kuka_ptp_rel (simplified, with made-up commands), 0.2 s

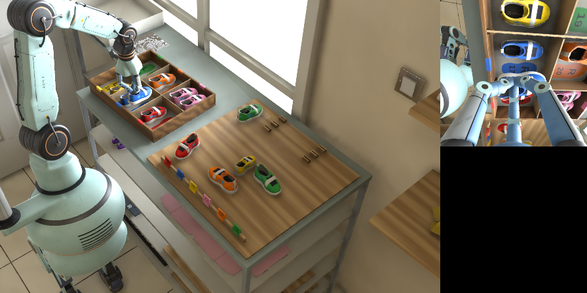R joints 77 9 118 14 50 27, 89 -390 928, 0 -2 -100, -38 -93 2, 1, tips 0 -7 146, 7 3 146, -9 6 147. Torso joints 165. Base. Camera -1265 309 2144, 54 -45 -71, -63 -77 1

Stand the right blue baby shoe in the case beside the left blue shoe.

PTP_REL {A1 -1.01, A2 0.31, A3 0.78, A4 -0.91, A5 -2.01, A6 1.87}
GRIP(0.0)
